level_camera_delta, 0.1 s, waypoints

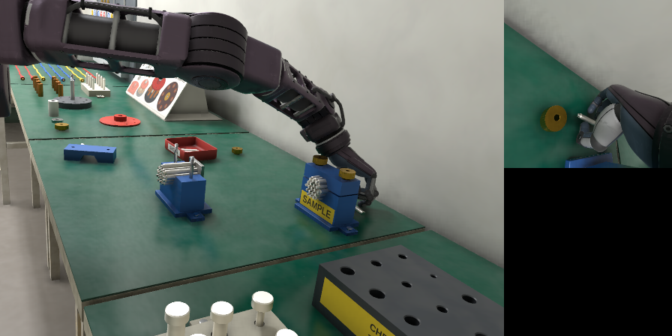R 226 313 752, 1 97 -26, 100 0 3, 9, tips 14 24 91, 14 55 92, 5 36 62, -8 34 55, -18 33 50. Base. Camera 312, 4 32 95, 99 -11 0

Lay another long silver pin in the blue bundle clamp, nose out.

R500501500501501500499t501503500i500497500m500500500r500500500l500500500 B500499501
